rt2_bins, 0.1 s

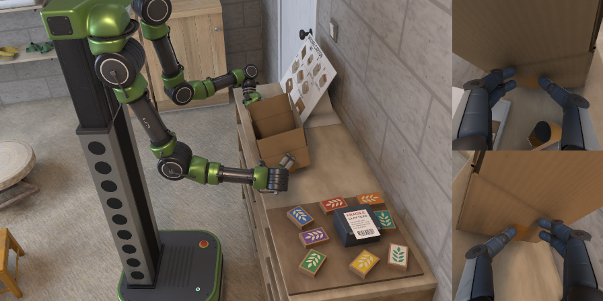R 554 -39 91, 32 93 -19, 55 -2 83, 35, tips 0 -26 145, 12 26 146, -12 26 146. L 498 264 92, 61 -71 -34, -69 -27 -67, 35, tips 0 26 145, 12 -28 147, -12 -26 147. Base. Camera 503 -1363 1193, -10 78 -61, 99 6 -8

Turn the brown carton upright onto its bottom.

0 128 128 124 127 135 128 182 128 128 128 128 128 128 128 128 128 128 128 124 129 135 132 178 128 128 128 128 128 128 128 128 128 128 128 128
